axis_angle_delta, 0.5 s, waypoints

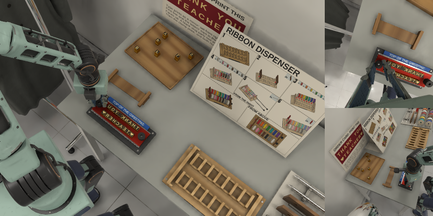R 296 196 62, 0 0 -100, 79 -61 0, 25. Camera 171 -299 1129, 25 30 -92, 81 -59 3

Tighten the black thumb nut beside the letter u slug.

position: 0.0 -0.1 0.0; rotation: 0.00 -0.01 -1.00 53.8; gripper: 1.4
